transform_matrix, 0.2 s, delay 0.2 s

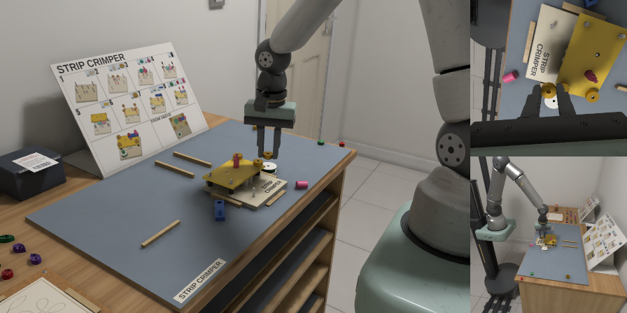R 450 -85 91, 0 0 -100, 93 37 0, 23. Base. Camera 23 670 486, 51 -74 -43, -82 -57 1
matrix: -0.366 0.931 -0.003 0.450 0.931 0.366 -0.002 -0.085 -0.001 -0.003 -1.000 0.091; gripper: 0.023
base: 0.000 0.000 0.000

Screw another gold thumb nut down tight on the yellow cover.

matrix: -0.830 0.558 -0.003 0.474 0.558 0.830 0.005 0.004 0.005 0.002 -1.000 0.096; gripper: 0.001
